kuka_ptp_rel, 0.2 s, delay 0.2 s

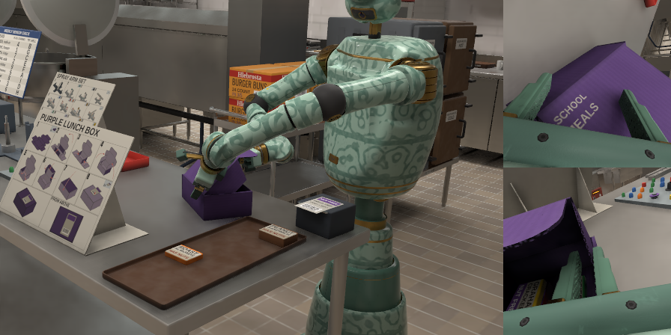R joints 59 27 -104 110 2 -108 142, 500 -83 1006, 99 1 -14, 1 -100 -6, 16. L joints 90 17 -126 48 -22 60 124, 597 63 996, 3 -77 -64, -50 -57 66, 84. Torso joints 416. Base. Camera 1016 1577 1498, -34 -90 -28, -94 34 4

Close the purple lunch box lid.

R: PTP_REL {A1 -1.42, A2 0.85, A3 0.27, A4 2.55, A5 -0.52, A6 -1.94, A7 -0.48}
L: PTP_REL {A1 0.15, A2 0.00, A3 -0.34, A4 0.19, A5 0.44, A6 -0.16, A7 -0.13}
L: GRIP(84.0)
